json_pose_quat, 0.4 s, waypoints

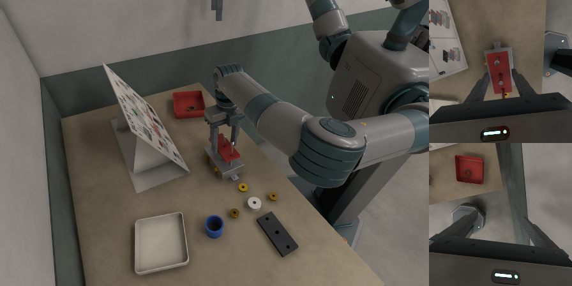R 522 -501 346, 0 0 -100, 0 -100 0, 128. L 574 64 96, 0 0 -100, -94 -34 0, 65. Base. Camera 705 638 694, -12 -70 -71, -99 15 2
{"right": {"position": [0.522, -0.501, 0.346], "rotation": [0.001, -1.000, 0.000, 0.001], "gripper": 0.128}, "left": {"position": [0.574, 0.064, 0.096], "rotation": [0.001, -0.819, 0.574, 0.001], "gripper": 0.065}, "base": [0.000, 0.000, 0.000]}

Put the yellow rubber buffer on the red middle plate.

{"left": {"position": [0.570, 0.074, 0.169], "rotation": [0.001, -0.819, 0.574, 0.000]}}
